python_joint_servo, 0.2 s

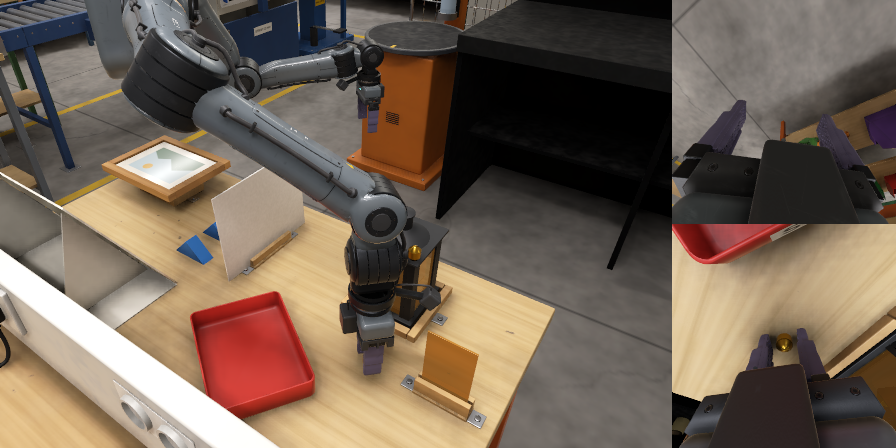R joints -9 94 -29 83 -53 8 -91, 288 -669 19, 0 0 -100, 7 100 0, 34. L joints 22 -1 -4 80 3 -102 2, 556 213 2, 0 0 -100, 0 -100 0, 94. Torso joints 465. Base. Camera 106 -1183 684, 20 78 -59, 97 -25 -1
right.servo_j([-0.159, 1.635, -0.499, 1.453, -0.919, 0.131, -1.584])
right.gripper.move(0.034)
left.servo_j([0.389, -0.020, -0.075, 1.392, 0.048, -1.782, 0.030])
left.gripper.move(0.094)
torso.move(0.465)
base.move(0.000, 0.000, 0.000)

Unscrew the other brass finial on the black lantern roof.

right.servo_j([-0.157, 1.664, -0.514, 1.471, -0.906, 0.149, -1.561])
right.gripper.move(0.030)
left.servo_j([0.390, -0.020, -0.075, 1.391, 0.048, -1.781, 0.030])
